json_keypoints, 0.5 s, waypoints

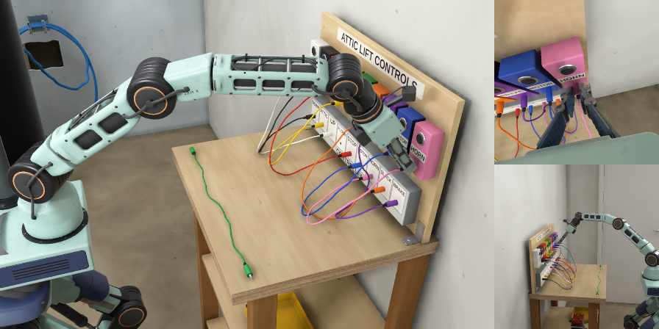R 773 -268 217, 61 1 -79, 1 -100 0, 13. Base. Camera 160 -1032 823, 27 79 -55, 95 -32 0
{"arm": {"points": [699.4, -269.2, 311.9, 772.8, -252.0, 217.1, 773.0, -284.8, 217.0]}, "base": [0.0, 0.0, 0.000]}

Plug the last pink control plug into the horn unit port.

{"arm": {"points": [707.7, -268.6, 309.0, 784.0, -258.1, 216.4, 784.1, -278.1, 216.4]}, "base": [0.2, 0.0, 0.000]}
